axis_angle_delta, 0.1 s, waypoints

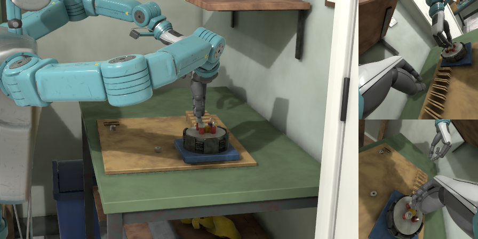R 554 -282 123, 0 0 -100, 47 88 0, 4, tips 15 37 125, 24 57 126, 6 57 125. L 625 -67 176, 15 -21 -97, -53 81 -26, 1, tips 16 -35 124, 16 -59 125, 7 -43 74. Base. Camera -154 -1614 561, 42 86 -29, 90 -44 1

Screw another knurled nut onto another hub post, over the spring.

right position: 0.0 0.1 0.0; rotation: 0.00 0.00 1.00 51.6; gripper: 0.4; thumb: 0.0 0.1 0.0; index: 0.0 -0.1 -0.1; middle: 0.0 0.0 0.0
left position: 0.0 0.0 -0.1; rotation: -0.24 0.46 0.85 0.4; gripper: 0.1; thumb: 0.0 0.1 0.1; index: 0.0 0.0 0.0; middle: 0.0 0.0 0.0
base: 0.0 0.0 0.0
